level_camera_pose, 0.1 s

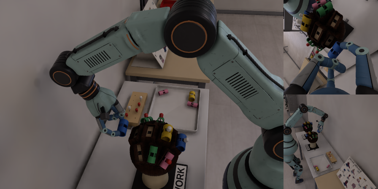R -93 598 556, 51 86 -1, -85 50 17, 51, tips 0 28 102, 32 18 147, -31 18 147. Base. Camera 867, -4 65 75, 100 5 0
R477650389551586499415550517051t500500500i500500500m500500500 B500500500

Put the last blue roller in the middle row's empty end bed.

R477650389551586499415551517036i496500499m504500499
